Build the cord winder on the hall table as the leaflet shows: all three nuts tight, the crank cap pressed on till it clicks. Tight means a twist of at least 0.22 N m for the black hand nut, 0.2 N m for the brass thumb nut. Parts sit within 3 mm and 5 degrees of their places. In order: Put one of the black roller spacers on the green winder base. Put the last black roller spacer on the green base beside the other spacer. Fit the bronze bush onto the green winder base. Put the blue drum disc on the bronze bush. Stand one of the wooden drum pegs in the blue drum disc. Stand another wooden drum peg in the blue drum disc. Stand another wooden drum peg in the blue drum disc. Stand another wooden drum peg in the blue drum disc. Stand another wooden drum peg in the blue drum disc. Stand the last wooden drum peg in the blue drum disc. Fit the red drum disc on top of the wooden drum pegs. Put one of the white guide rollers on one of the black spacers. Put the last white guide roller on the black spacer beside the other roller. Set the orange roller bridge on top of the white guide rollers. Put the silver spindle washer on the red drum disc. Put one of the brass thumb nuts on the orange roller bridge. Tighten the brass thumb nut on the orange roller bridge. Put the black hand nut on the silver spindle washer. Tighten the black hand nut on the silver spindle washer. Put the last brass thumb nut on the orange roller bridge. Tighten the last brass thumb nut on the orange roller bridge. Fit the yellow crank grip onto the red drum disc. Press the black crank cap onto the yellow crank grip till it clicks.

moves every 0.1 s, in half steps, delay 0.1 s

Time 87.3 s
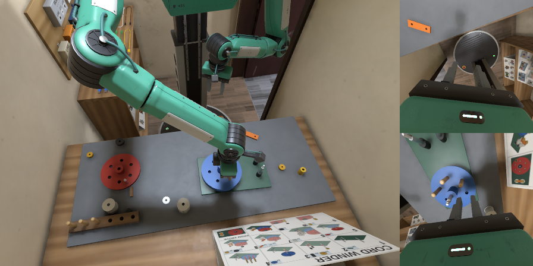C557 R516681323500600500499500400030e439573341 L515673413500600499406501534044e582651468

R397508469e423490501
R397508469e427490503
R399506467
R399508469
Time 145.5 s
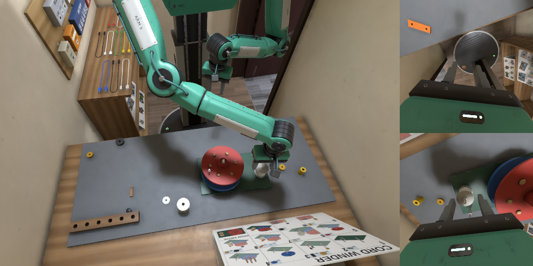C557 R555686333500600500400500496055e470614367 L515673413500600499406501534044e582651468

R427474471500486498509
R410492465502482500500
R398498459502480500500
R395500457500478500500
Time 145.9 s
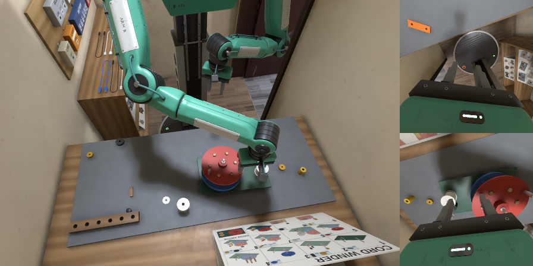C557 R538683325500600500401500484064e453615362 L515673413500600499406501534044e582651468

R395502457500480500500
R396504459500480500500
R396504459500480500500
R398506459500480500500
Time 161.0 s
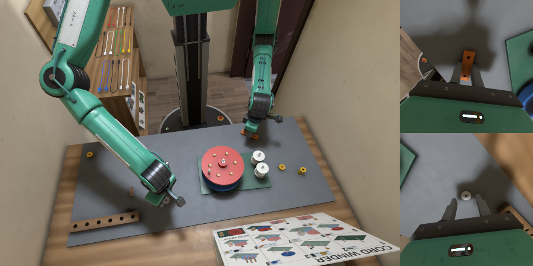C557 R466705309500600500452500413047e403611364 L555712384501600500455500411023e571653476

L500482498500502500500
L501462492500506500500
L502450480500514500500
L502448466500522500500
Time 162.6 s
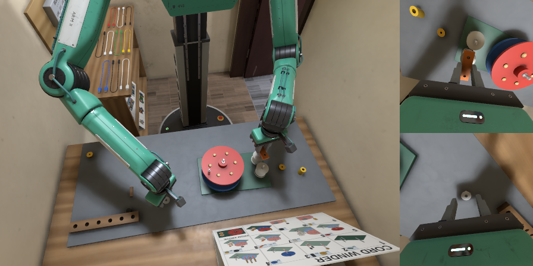C557 R466705308500600500452500413047e402611364 L557684345500600501403500476023e586643433

L502506468498522500500
L502506480500514500500
L501502490500508500500
hold
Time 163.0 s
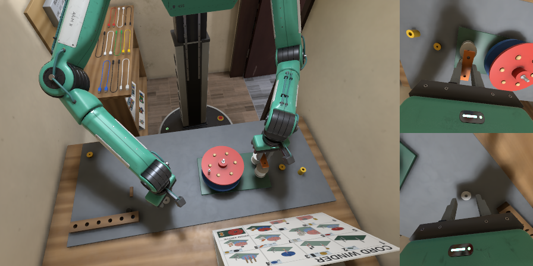C557 R466705308500600500452500413047e402611364 L557685340500600500401500488023e586640429

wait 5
L502498502
hold
hold
hold
L502500502
L501504504
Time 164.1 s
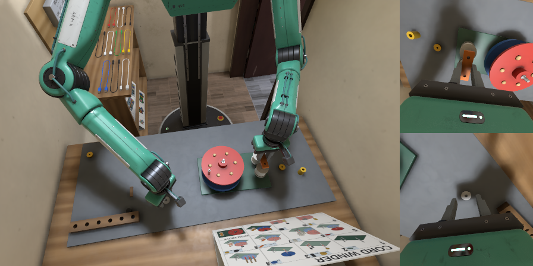C557 R466705309500600500452500413047e402611364 L557685340500600500401500488023e586640429

L501508504500502500500
L500508502
L500508502
L500510502
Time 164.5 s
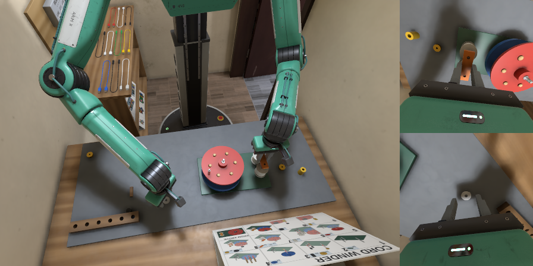C557 R466705309500600500452500413047e402611364 L557687340500600500401500489023e586641429

L501512504
L502510502
L502510502
L500510502
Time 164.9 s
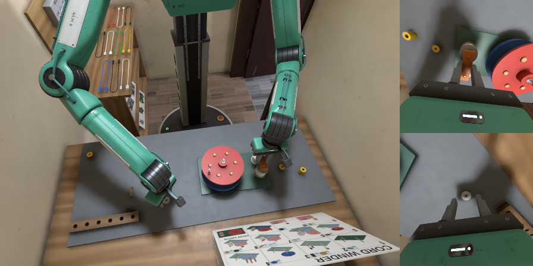C557 R466705309500600500452500413047e402611364 L557689340500600500401500489023e586641429

L500510502500500500510
hold
hold
hold
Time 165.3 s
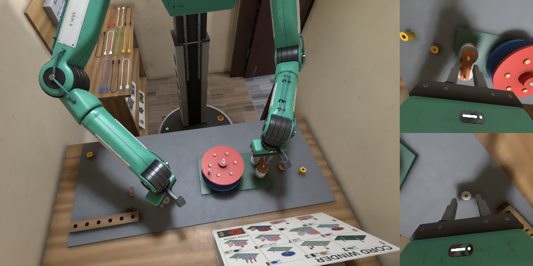C557 R466705309500600500452500413047e402611364 L557691340500600500401500489033e586641429

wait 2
R500500502
R500504502
R502508502
R502510502
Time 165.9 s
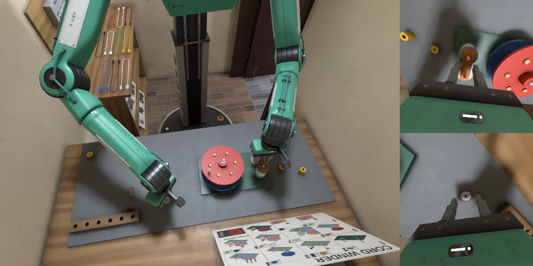C557 R466707308500600500452500413047e403611364 L557691340500600500401500489033e586641429

R500510502
R500508504
R500508504
R502510502
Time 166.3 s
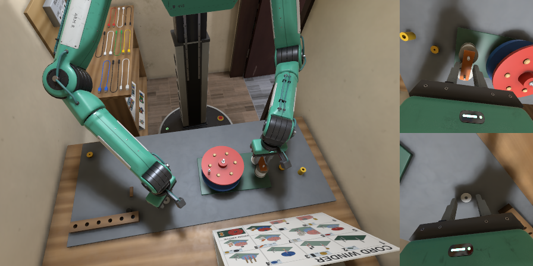C557 R466709309500600500452500413047e404612365 L557691340500600500401500489033e586641429

R502510502
R500510502
R500510502
R500510502
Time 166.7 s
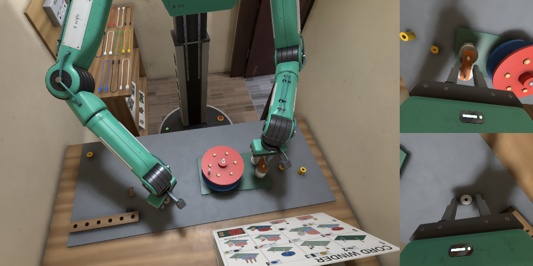C557 R466712309500600500452500413047e405613365 L557691340500600500401500489033e586641429

R500506502
R500498502
hold
hold
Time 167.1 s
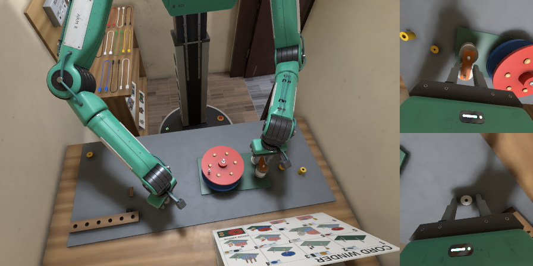C557 R466712309500600500452500413047e406613365 L557691340500600500401500489033e586641429

hold
hold
hold
R500498502500500500467
hold
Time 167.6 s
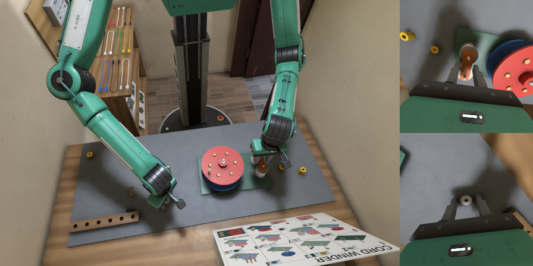C557 R466712309500600500452500413043e405613365 L557691340500600500401500489033e586641429

hold
hold
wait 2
R501482504 L504482502
R507464505 L508468503
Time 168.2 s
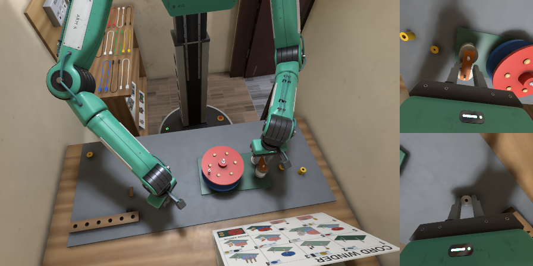C557 R466712309500600500452500413026e405613365 L557691340500600500401500489033e586641429

R521448511 L524468503
R538438521 L538480505
R555434529 L558500507
R564434534 L569520509500500500511
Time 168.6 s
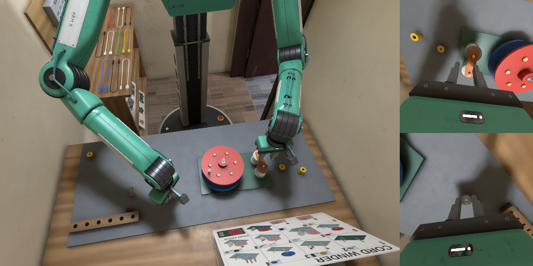C557 R472700311500600499452500413026e403609363 L563686341500600500401500489033e590640431

R572432537 L571544509
R572434537 L564560506
R570434537 L552564506
R570434537 L544558505
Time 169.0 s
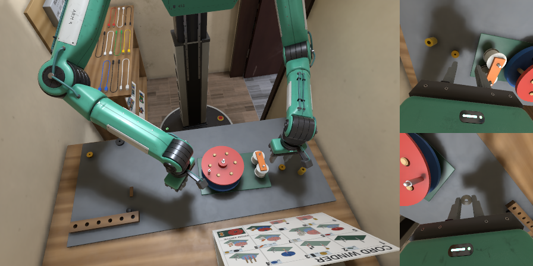C557 R486687319500600499452499412026e407607360 L577696342500600501401500489044e595639434

R570438537 L532544504
R576446540 L524530503
R579464542 L512514501
R581484544
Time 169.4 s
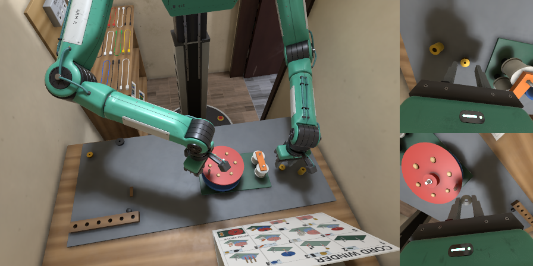C557 R502675327500600499452499413026e416606357 L584705342500600501401500489044e596639435

R576498540
R564506534
R547508526
R532508520
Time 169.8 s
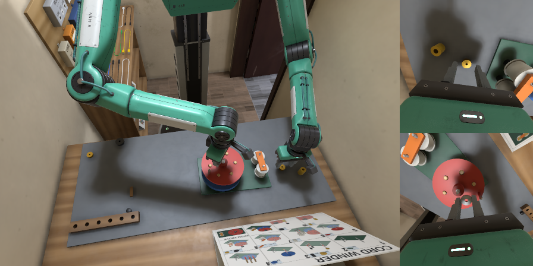C557 R517675334500600500452500413026e428609356 L584705342500600500401500489044e596639435

R515504510
R503502504
hold
hold
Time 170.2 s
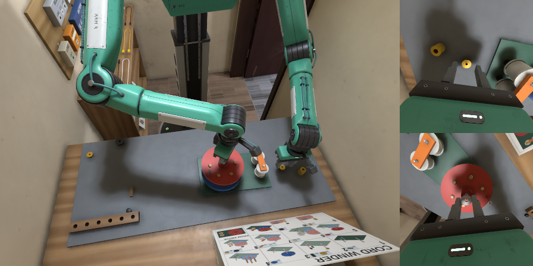C557 R520676336500600500452500412026e430610357 L584705342500600500401500489044e596639435

hold
hold
R496498501 L498498502
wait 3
R500502502
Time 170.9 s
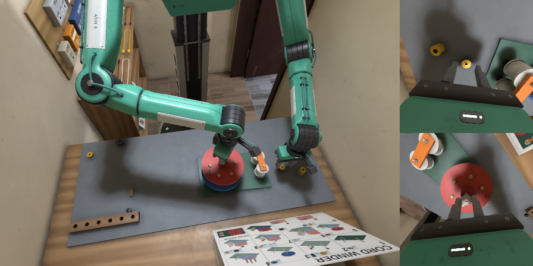C557 R520676336500600500452500412026e429610357 L583705342500600500401501489044e596639435

R498506502
R498510504
R498510502
R500510502
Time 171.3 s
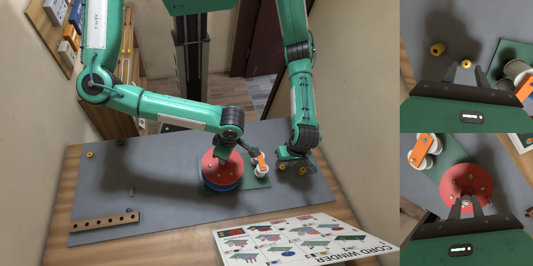C557 R519678336500600500452500412026e430610357 L583705342500600500401500489044e596639435

R500508502
R500510502
R498510502
R498510502
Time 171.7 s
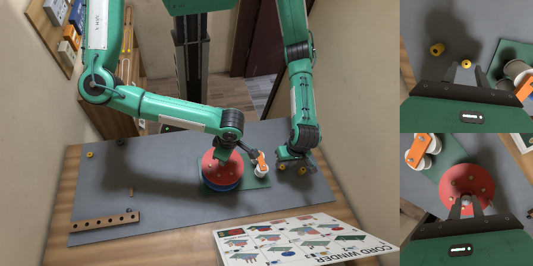C557 R520681336500600500452500412026e430611358 L583705342500600500401500489044e596639435

R498508502
R500506502500500498511
hold
hold
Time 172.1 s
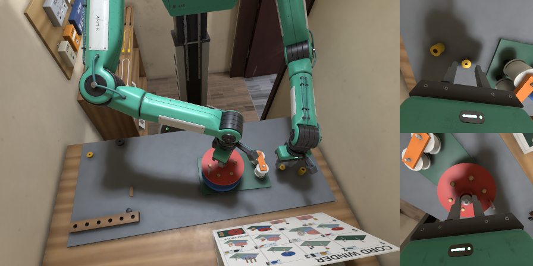C557 R520682336500600500452500413037e430612358 L583705342500600500401500489044e596639435

hold
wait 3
Re506524517
Re507548537
Re512560548
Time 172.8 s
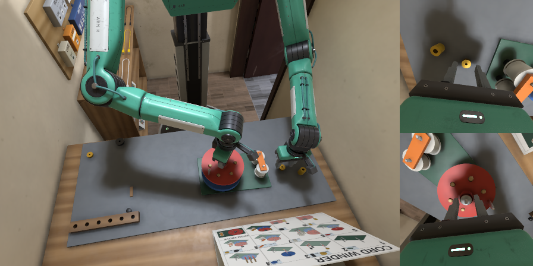C557 R520682336501600500452500412037e430617362 L584705342500600500401500489044e596639435

Re516558550
R500500504e520556553
R500500504498498502500e526552554
Re530550554
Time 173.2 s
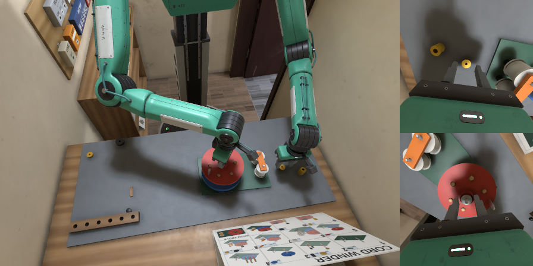C557 R520682336500600500452500412037e433629373 L584705342500600500401500489044e596639435

Re528542548
hold
hold
hold
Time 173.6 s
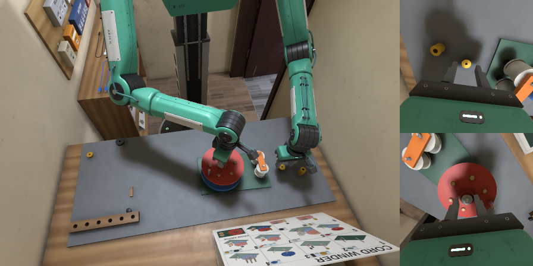C557 R520682336500600499452499412037e437634379 L584705342500600500401500489044e596640435

hold
R494482501500502500500e493490489 L498510502
R486466502500506500500e481480477 L498524502
R469466504500512500500e461478475 L498528502
R451478508500518500500e444480479 L498524502498500502468
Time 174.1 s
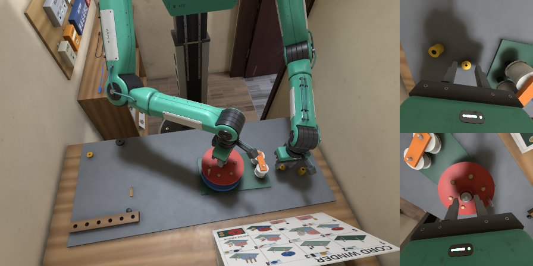C557 R518678336500600499450499414037e432631376 L583709342500600500401500489044e594640434

R428496513500526500500e421480486 L500514502
R409510515500534500507e409488505 L500504502500500500500
R399520516502538498500e410502529
R395522517502538498500e410508543
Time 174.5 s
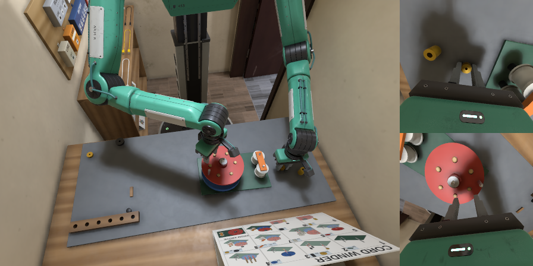C557 R502678339500600499433499426044e414629377 L583711342500600500401500489025e594640434

R395522517500538500500e413506548
R397520517500538502500
R395520517500540502500
R397522517500540500500
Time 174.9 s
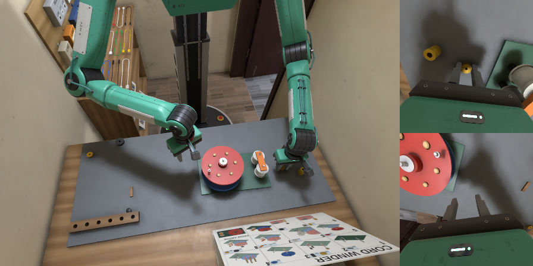C557 R480683342500600499415500448044e395629388 L583711342500600500401500489025e594640434

R397522517500538500500
R397520517500538500500
R397520515500538500500
R397522517500540500500
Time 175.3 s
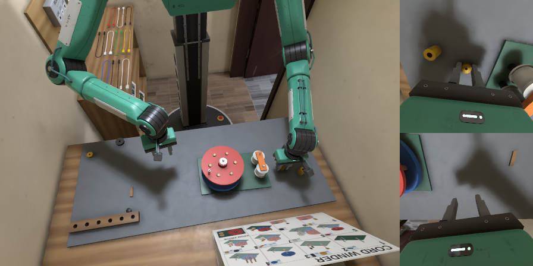C557 R458688345501600499403500475044e378625399 L583711342500600500401500489025e594640434

R397520517500540500500
R395520517500538502500
R397520515500538502500e448470548
R399520518500538500500
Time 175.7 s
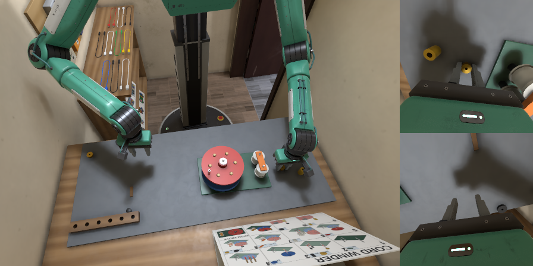C557 R436693348500600499400500503044e365618410 L583711342500600500401500489025e594640434

R399520518500538500500
R397520517500540500500
R395522517500540500500
R397520517500538500500
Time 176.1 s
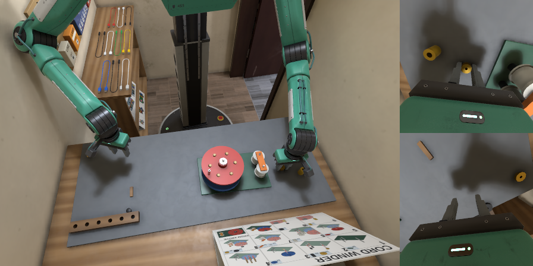C557 R416697352501600500405501530044e357611417 L583711342500600500401500489025e594640434

R500500504500502500500 L498498502
hold
hold
L500498502
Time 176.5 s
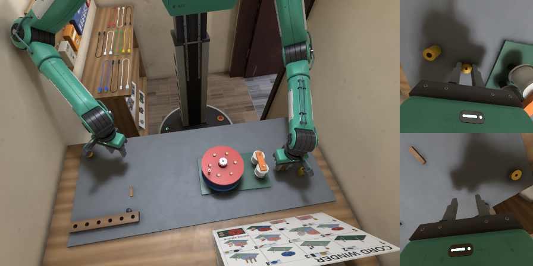C557 R416697352501600499405501531044e357611418 L583711342500600500401500489025e594640434

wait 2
R502498500e509518511
Re521538529
Re531550542
Re537554545
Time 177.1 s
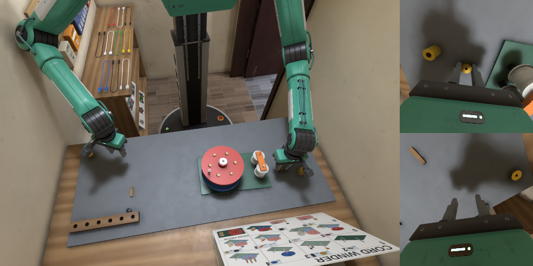C557 R416697351501600499405501531044e360617423 L583711342500600500401500489025e594640434

R501500504e543556544
Re549558544
Re551554541
Re537536525
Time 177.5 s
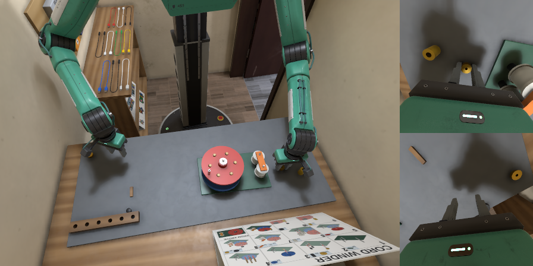C557 R416697352501600499405501531044e369628432 L583711342500600500401500489025e594640434

hold
hold
hold
L498480502500498500500
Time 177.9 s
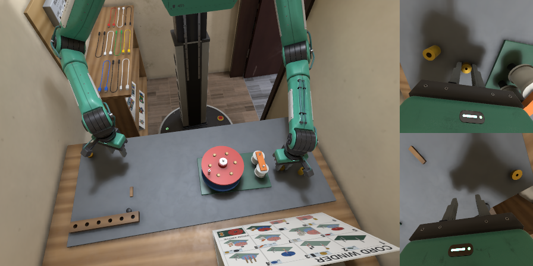C557 R416697351501600499405501531044e371630434 L583711342500600500401500489025e594640434

L494462499500496500500
L480440496500488500500
L465426490500480500500
L449416486500472500500
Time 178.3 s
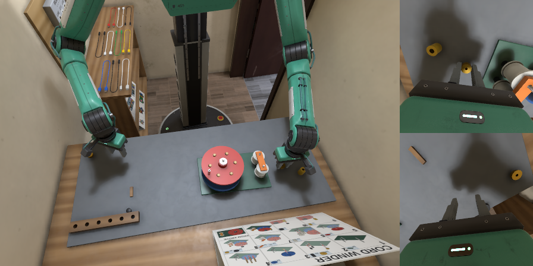C557 R416697351501600499405501531044e371630434 L580702341500600500402500482025e593640433

L442416483500466500500
L438428480500462500500
L440442480500462500500
L445466485500468500500
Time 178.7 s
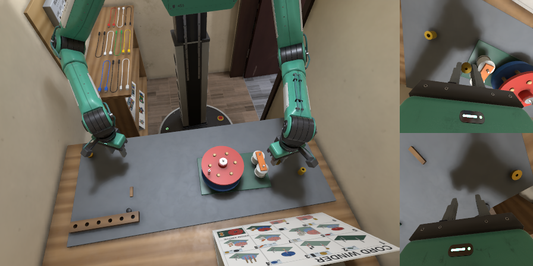C557 R416697351501600499405501531044e371630434 L568686337500600500409500458025e585641428

L453486486500472500500
L467500490500478500500
L477506493500486500500
L488504499
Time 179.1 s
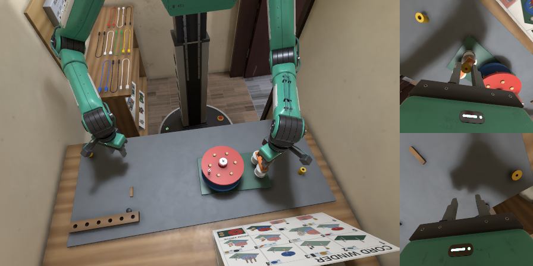C557 R416697351501600499405501531044e371630434 L559684334500600500419500442025e577641425

L496500501498498502500
hold
L501498504500500500500
L502498502
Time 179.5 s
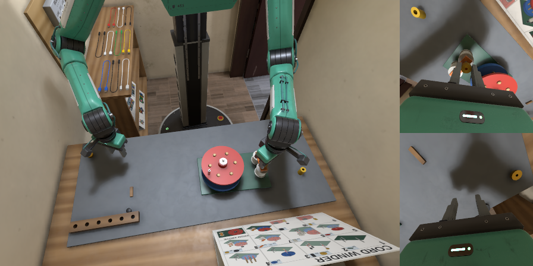C557 R416697351501600499405501531044e371630434 L557684334499600499420499440025e577641425

hold
L504502502
L506506503
L504508502
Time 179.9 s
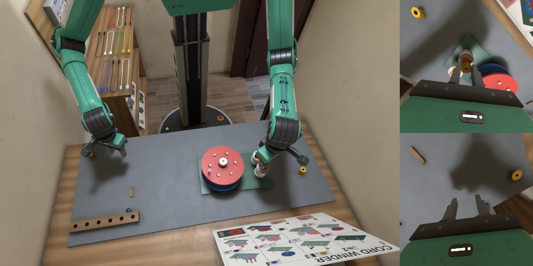C557 R416697351501600499405501531044e371630434 L558685334500600500420500441025e577641425

L502510502
L502510502
L502510502
L502506502
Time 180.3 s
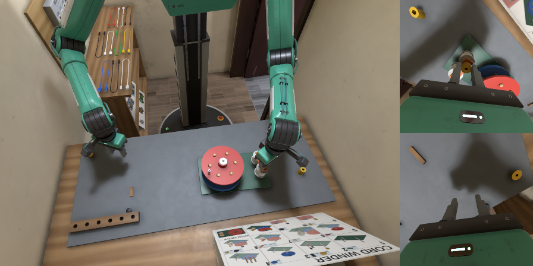C557 R416697351501600499405501531044e371630434 L558687334500600500420500441025e577641425

hold
L501502504
hold
hold
L502498502
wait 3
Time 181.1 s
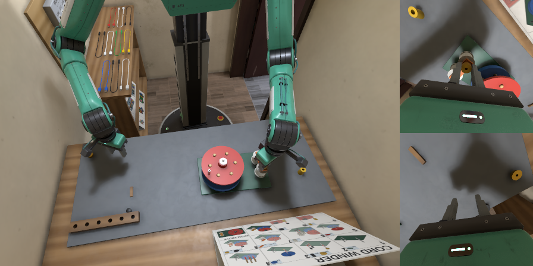C557 R416697351501600499405501531044e371630434 L558687334500600500420500441025e577641425

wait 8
L502500502500520500506
L504502502500546500500
L504502502500576500500
L504502502500600500500
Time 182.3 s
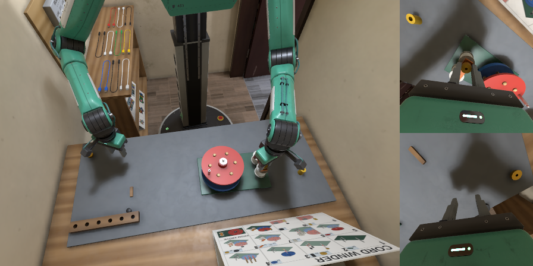C557 R416697352501600499405501531044e371630434 L558687333500600500409500460025e581640424

L504502502500612500500
L504502502500612500500
L504502502500614498500
L504502502500612498500
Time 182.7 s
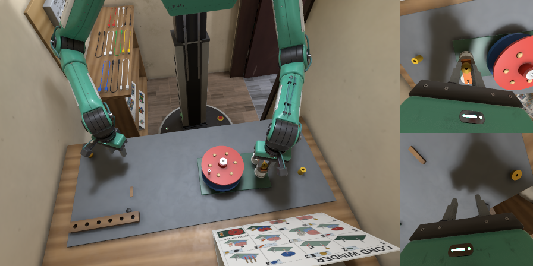C557 R416697352501600499405501531044e371630433 L558687333500600500407500537025e591635421

L504502502500590500500
L504502502500562500500
L504502502500532500500
hold
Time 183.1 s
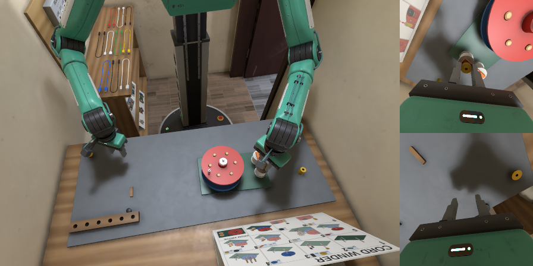C557 R416697351501600499405501531044e371630434 L558687333500600500442500582025e596631419

L504502502500502498500
hold
L502498502500500500500
hold
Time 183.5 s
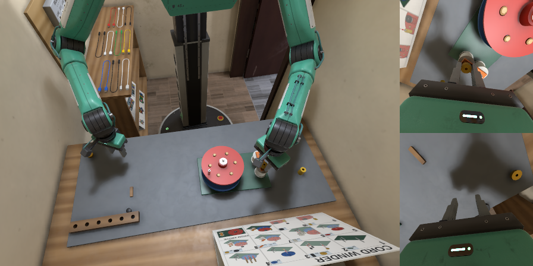C557 R416697351501600499405501531044e371630434 L558687333500600500444500583025e596631419

hold
hold
L504500502500480500510
L504502502500454500500
L502502502500424500500
